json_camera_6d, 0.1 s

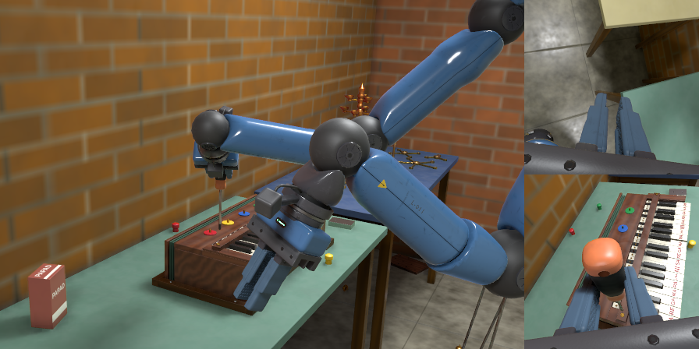R -97 -8 1342, 2 36 93, 100 4 -4, 31. L -14 159 753, -49 86 14, -60 -45 66, 15. Base. Camera 677, 4 -96 -27
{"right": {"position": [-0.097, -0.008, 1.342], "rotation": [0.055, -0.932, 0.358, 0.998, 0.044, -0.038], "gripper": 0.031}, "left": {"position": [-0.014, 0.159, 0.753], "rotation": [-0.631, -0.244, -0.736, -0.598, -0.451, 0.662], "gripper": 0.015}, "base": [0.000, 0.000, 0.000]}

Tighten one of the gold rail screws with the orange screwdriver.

{"right": {"position": [-0.097, -0.013, 1.341], "rotation": [0.104, -0.921, 0.374, 0.994, 0.091, -0.052], "gripper": 0.000}, "left": {"position": [-0.014, 0.158, 0.753], "rotation": [-0.631, -0.245, -0.736, -0.598, -0.451, 0.662], "gripper": 0.015}, "base": [0.000, 0.000, 0.000]}
